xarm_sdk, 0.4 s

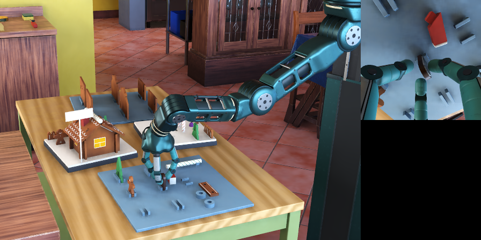R 611 -228 53, -8 2 -100, -19 98 4, 26, tips 0 -21 153, 18 11 153, -18 10 152. Base. Camera 1558 826 783, -65 -67 -36, -72 69 2
arm.set_servo_cartesian([610.9, -228.2, 53.3, 177.7, -4.3, -169.1])
arm.set_gripper_position(147)
arm.move_thumb(0.0, -21.2, 152.6)
arm.move_index(18.2, 10.5, 152.6)
arm.move_middle(-18.1, 10.5, 152.3)
base.move(0.0, 0.0, 0.0)

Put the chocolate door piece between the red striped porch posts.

arm.set_servo_cartesian([611.1, -228.3, 50.0, 177.8, -4.2, -169.1])
arm.set_gripper_position(113)
arm.move_thumb(0.0, -17.2, 152.6)
arm.move_index(14.2, 8.0, 152.6)
arm.move_middle(-15.1, 9.0, 152.3)
base.move(-0.2, 0.0, 0.0)
